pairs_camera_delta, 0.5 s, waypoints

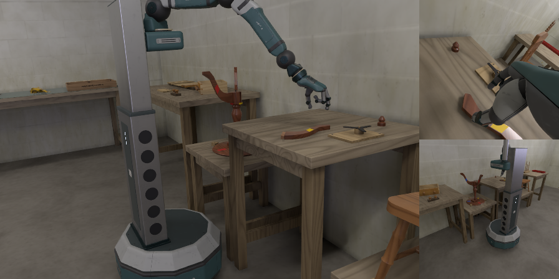R 451 -138 1384, 23 87 44, 74 14 -66, 38, tips 15 11 125, 15 83 125, 7 44 74. Base. Camera 1154, -6 -96 -26

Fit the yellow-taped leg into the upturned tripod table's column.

position x=+3 y=+10 z=-9 rotation rx=+0.4 ry=+1.8 rz=-0.6 grip=-1 thumb thumb_x=+0 thumb_y=+0 thumb_z=+0 index index_x=+0 index_y=+0 index_z=+0 middle middle_x=+0 middle_y=+0 middle_z=+0
